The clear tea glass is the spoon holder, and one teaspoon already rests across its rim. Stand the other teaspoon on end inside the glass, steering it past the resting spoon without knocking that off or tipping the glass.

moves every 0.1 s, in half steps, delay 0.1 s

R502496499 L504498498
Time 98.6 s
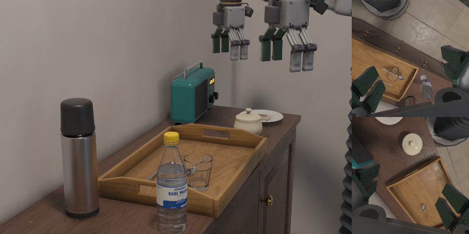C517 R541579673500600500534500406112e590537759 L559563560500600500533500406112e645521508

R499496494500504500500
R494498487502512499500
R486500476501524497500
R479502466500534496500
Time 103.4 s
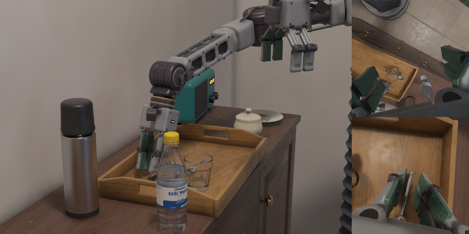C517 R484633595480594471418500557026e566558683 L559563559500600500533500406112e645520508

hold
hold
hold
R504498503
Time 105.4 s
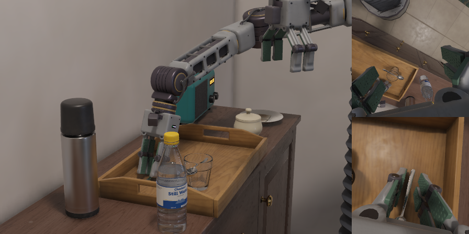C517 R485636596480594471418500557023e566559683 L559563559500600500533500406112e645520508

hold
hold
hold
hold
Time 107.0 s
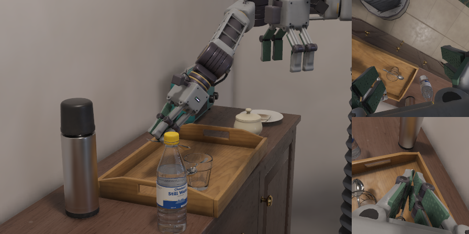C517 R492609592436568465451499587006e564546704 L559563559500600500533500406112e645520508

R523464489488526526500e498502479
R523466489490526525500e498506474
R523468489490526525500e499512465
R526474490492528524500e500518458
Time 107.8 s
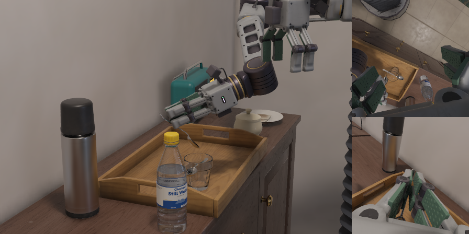C517 R501597587407534488487500599006e564544689 L559563559500600500533500406112e645521508

R522480491500528527500e513484418
R522480494500528527500e518486409
R522484494502528526500e523492411
R522486494502528528500e529498413
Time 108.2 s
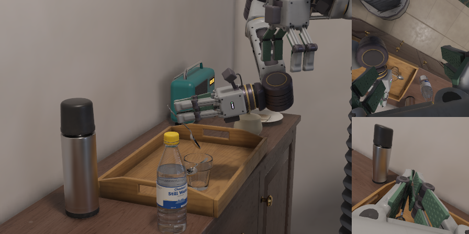C517 R505594585401515507507500600006e568541672 L559563559500600500533500406112e645520508

R520490495504526527500e532510411
R516486497504526527500e536512414
R515494499507526523500e540520418
R513490498508526525500e546524417
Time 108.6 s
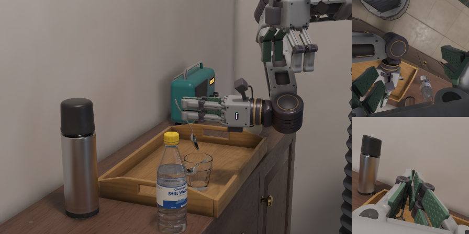C517 R509592584403495526526499597006e575542655 L559563559500600500533500406112e645520508

R513498500508526525500
R512496501508526525500
R506496504507522519500
R504498505507516514500
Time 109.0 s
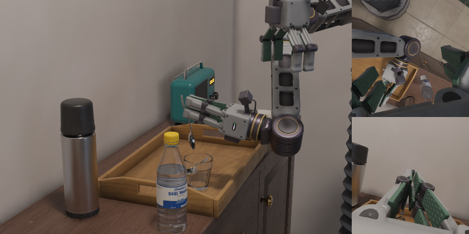C517 R510592583412478542543500590006e584551642 L559563559500600500533500406112e645521508

R504498505504508509500
R504498503
hold
hold
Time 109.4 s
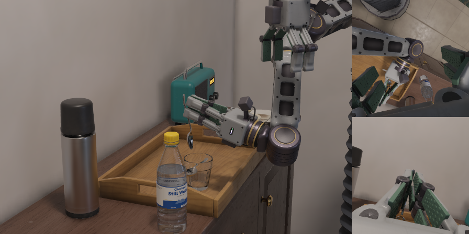C517 R511592583415473545546500589006e586555640 L559563559500600500533500406112e645521508

hold
hold
R500498504
hold
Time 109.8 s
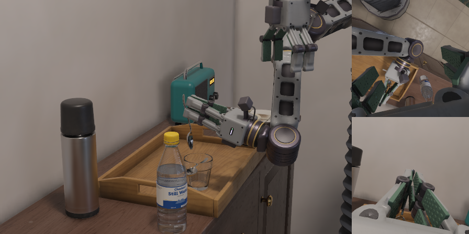C517 R511593583414474545546500589006e586555640 L559563559500600500533500406112e645521508

R501496506
hold
hold
R501506502500494496500
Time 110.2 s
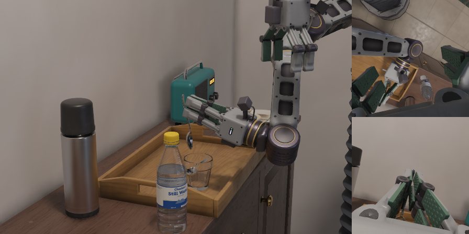C517 R510593584414474545546500589006e585554640 L559563559500600500533500406112e645521508

R502516499501490493500
R503522501502492495500
R505528502
R505532502499500498500
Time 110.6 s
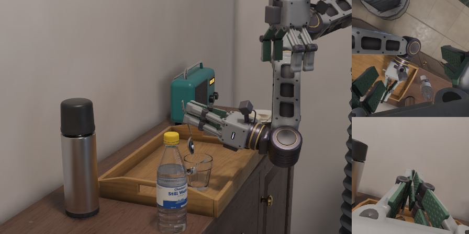C517 R510598583411476540542497591006e585555641 L559563559500600500533500406112e645521508

R505536502498500496500
R497534504493500486500
R491536509489500477500
R487532511487500473500
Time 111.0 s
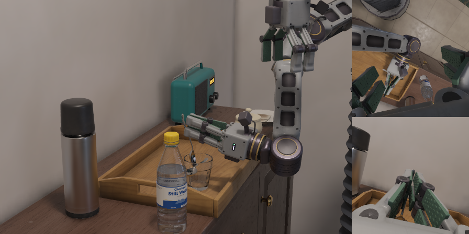C517 R510606583410486541542497591006e585559642 L559563559500600500533500406112e645521508

R489532510487500473500
R493528508488500475500
R496524506489500478500
R498518505492500484500
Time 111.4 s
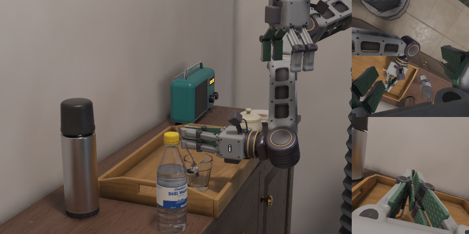C517 R508613584409506542541497591006e582558645 L559563559500600500533500406112e645521508

R500512504495500489500
R500506504497498495500
hold
hold
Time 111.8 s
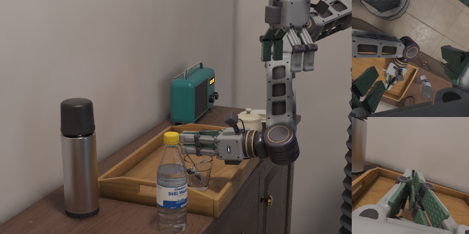C517 R507615585409512541541497591006e581558646 L559563559500600500533500406112e645521508

hold
R503496501500502500526
hold
R504496503
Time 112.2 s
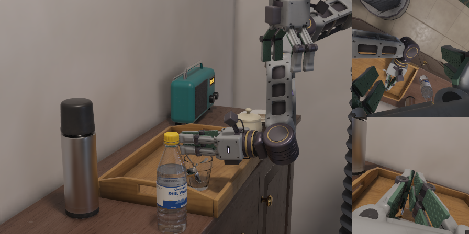C517 R507615584410512541541497591023e582558646 L559563559500600500533500406112e645521508

hold
hold
R514494497
R531490490500500500532
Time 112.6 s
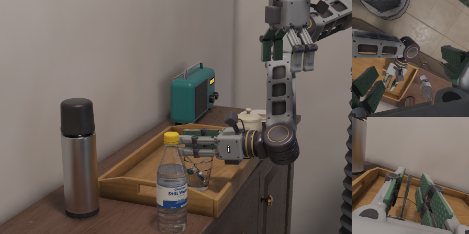C517 R508615584410512541541497591033e582558646 L559563559500600500533500406112e645521508

R554474478
R568458471500500500540
R577450467500500500540
R578448469500500500540
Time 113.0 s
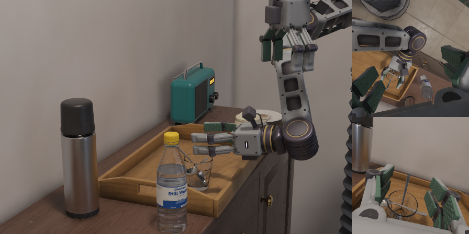C517 R521608578409512541541497591092e583553643 L559563559500600500533500406112e645521508

R566456475
R550466480
R527482491
hold
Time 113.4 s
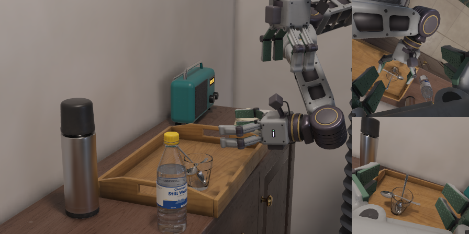C517 R532601573409512541541497591112e585549640 L559563559500600500533500406112e645521508

hold
hold
hold
hold
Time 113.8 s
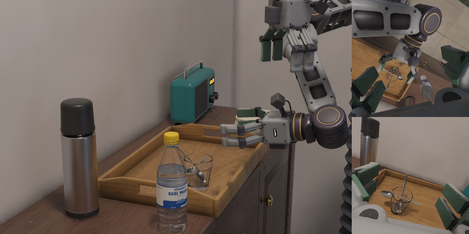C517 R532601574410512541541497591112e585549640 L559563559500600500533500406112e645521508

hold
hold
hold
hold
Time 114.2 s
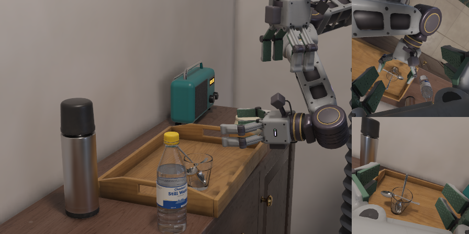C517 R532601573410512541541497591112e585549640 L559563559500600500533500406112e645521508

hold
hold
hold
hold
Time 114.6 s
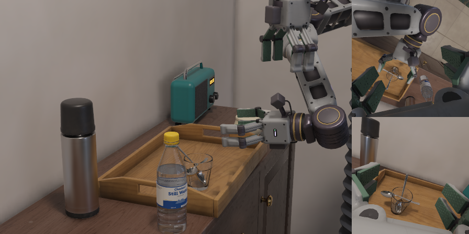C517 R532601573410512541541497591112e585549640 L559563559500600500533500406112e645521508

hold
hold
hold
hold
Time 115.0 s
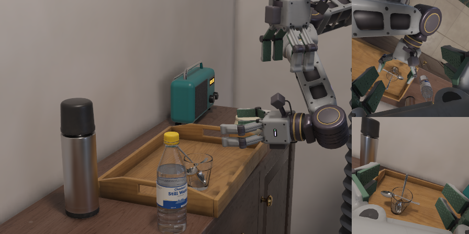C517 R532601573410512541541497591112e585549640 L559563559500600500533500406112e645521508

done
